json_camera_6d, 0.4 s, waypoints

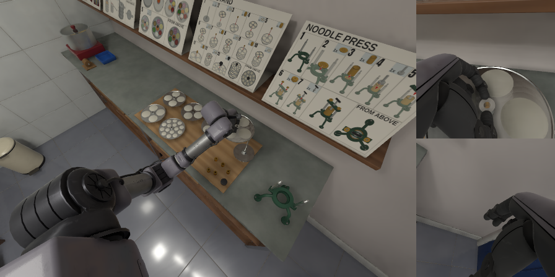R 478 422 402, 7 63 77, 89 -39 24, 96, tips 15 -12 123, 26 105 124, 5 106 125, -16 106 122, -40 102 103. L 136 -54 759, 43 61 66, -19 78 -60, 7, tips 15 -30 108, 22 -60 110, 5 -45 63, -12 -43 55, -28 -41 51. Base. Head 56 57. Camera 850, 0 -55 -84
{"right": {"position": [0.478, 0.422, 0.402], "rotation": [-0.450, -0.672, 0.589, 0.891, -0.388, 0.237], "gripper": 0.096, "thumb": [0.015, -0.012, 0.123], "index": [0.026, 0.105, 0.124], "middle": [0.005, 0.106, 0.125], "ring": [-0.016, 0.106, 0.122], "little": [-0.040, 0.102, 0.103]}, "left": {"position": [0.136, -0.054, 0.759], "rotation": [0.880, -0.130, -0.456, -0.195, 0.778, -0.597], "gripper": 0.007, "thumb": [0.015, -0.030, 0.108], "index": [0.022, -0.060, 0.110], "middle": [0.005, -0.045, 0.063], "ring": [-0.012, -0.043, 0.055], "little": [-0.028, -0.041, 0.051]}, "base": [0.000, 0.000, 0.000], "head": [0.984, 0.992]}

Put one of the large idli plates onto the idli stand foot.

{"right": {"position": [0.478, 0.422, 0.402], "rotation": [-0.450, -0.672, 0.588, 0.890, -0.388, 0.238], "gripper": 0.096, "thumb": [0.015, -0.012, 0.123], "index": [0.026, 0.105, 0.124], "middle": [0.005, 0.106, 0.125], "ring": [-0.016, 0.106, 0.122], "little": [-0.040, 0.102, 0.103]}, "left": {"position": [0.210, -0.042, 0.758], "rotation": [0.883, -0.143, -0.447, -0.173, 0.787, -0.593], "gripper": 0.000, "thumb": [0.016, -0.038, 0.105], "index": [0.021, -0.051, 0.105], "middle": [0.005, -0.044, 0.063], "ring": [-0.012, -0.043, 0.055], "little": [-0.028, -0.040, 0.051]}, "base": [0.000, 0.000, 0.000], "head": [0.984, 0.992]}
